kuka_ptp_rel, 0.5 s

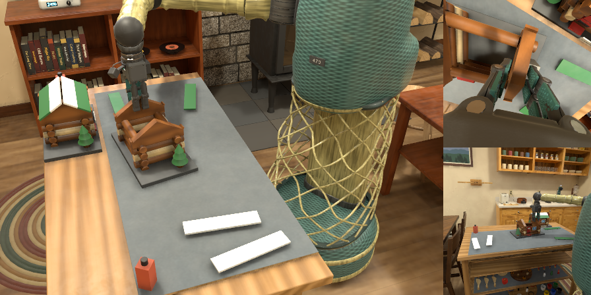R joints 95 61 90 107 94 94 68, 713 -342 150, 0 0 -100, -38 -93 0, 34. Torso joints 598. Base. Camera 1498 678 851, -62 -53 -57, -65 76 -1

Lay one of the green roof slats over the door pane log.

PTP_REL {A1 2.68, A2 5.23, A3 2.54, A4 -0.26, A5 2.19, A6 4.76, A7 -26.78}
GRIP(64.7)
